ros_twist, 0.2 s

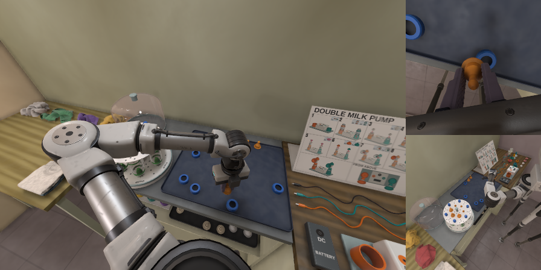R 537 -100 115, 0 0 -100, 20 -98 0, 25. Base. Camera 254 -2 627, 75 -2 -66, -3 -100 0

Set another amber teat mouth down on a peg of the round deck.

twist: {linear: {x: 0.082, y: 0.198, z: 0.103}, angular: {x: 0.00, y: 0.00, z: 0.00}}
gripper: {position: 0.022}
cmd_vel: {linear: {x: 0.000, y: 0.000}, angular: {z: 0.00}}
